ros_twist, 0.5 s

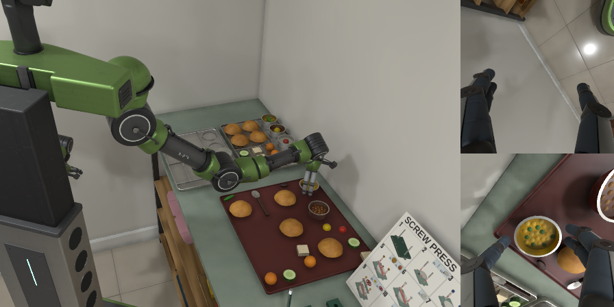R 534 -705 898, 0 0 -100, -100 4 0, 87, tips 0 -53 145, 12 52 147, -12 51 146. L 414 293 735, 37 7 -93, -93 11 -36, 126, tips 0 75 145, 12 -74 147, -12 -74 147. Base. Camera -820 -727 2002, 78 20 -59, 26 -96 3

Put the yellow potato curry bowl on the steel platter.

right_twist: {linear: {x: 0.000, y: 0.000, z: -0.005}, angular: {x: 0.00, y: 0.00, z: 0.00}}
right_gripper: {position: 0.078}
right_thumb: {thumb_x: 0.000, thumb_y: 0.011, thumb_z: 0.000}
right_index: {index_x: 0.000, index_y: -0.009, index_z: 0.002}
right_middle: {middle_x: 0.000, middle_y: -0.010, middle_z: 0.000}
left_twist: {linear: {x: 0.000, y: 0.000, z: 0.000}, angular: {x: 0.00, y: 0.00, z: 0.00}}
left_gripper: {position: 0.126}
left_thumb: {thumb_x: 0.000, thumb_y: 0.000, thumb_z: 0.000}
left_index: {index_x: 0.000, index_y: 0.000, index_z: 0.000}
left_middle: {middle_x: 0.000, middle_y: 0.000, middle_z: 0.000}
cmd_vel: {linear: {x: 0.000, y: 0.000}, angular: {z: 0.000}}
